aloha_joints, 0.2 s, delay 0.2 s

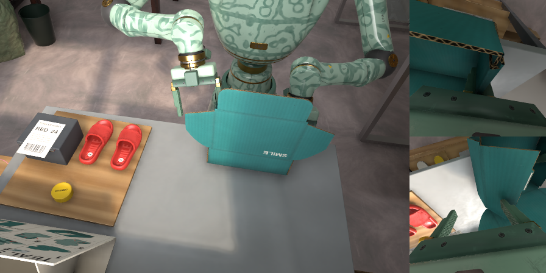R joints 57 43 -56 118 79 -98 -87, 507 -150 934, 43 23 -87, -4 97 24, 100. L joints 46 25 -58 106 59 -109 -88, 504 110 833, 43 -1 -90, 3 100 0, 9. Torso joints 319. Base. Camera 1115 -77 1557, -64 -6 -77, -14 99 4
[0.795, 0.444, -1.018, 1.844, 1.028, -1.900, -1.531, 0.08, 0.993, 0.743, -0.978, 2.053, 1.382, -1.705, -1.527, 0.91, 0.319, 0.000, 0.000, 0.000]

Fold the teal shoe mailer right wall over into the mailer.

[0.791, 0.446, -1.023, 1.847, 1.014, -1.886, -1.539, 0.00, 1.090, 0.490, -1.191, 1.888, 1.298, -2.002, -1.246, 0.91, 0.318, 0.000, 0.000, 0.000]
